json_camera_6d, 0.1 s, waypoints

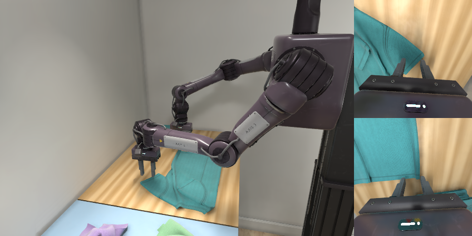R 25 141 1251, 3 94 34, -96 -6 26, 40. L -126 236 997, 3 94 34, -97 -6 25, 40. Base. Camera 610, -3 -94 -34
{"right": {"position": [0.025, 0.141, 1.251], "rotation": [-0.264, 0.333, -0.905, -0.964, -0.062, 0.258], "gripper": 0.040}, "left": {"position": [-0.126, 0.236, 0.997], "rotation": [-0.260, 0.335, -0.906, -0.965, -0.061, 0.255], "gripper": 0.040}, "base": [0.000, 0.000, 0.000]}

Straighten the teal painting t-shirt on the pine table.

{"right": {"position": [0.022, 0.148, 1.254], "rotation": [-0.265, 0.334, -0.905, -0.964, -0.077, 0.254], "gripper": 0.040}, "left": {"position": [-0.131, 0.244, 1.002], "rotation": [-0.260, 0.336, -0.905, -0.965, -0.064, 0.253], "gripper": 0.040}, "base": [0.000, 0.000, 0.000]}
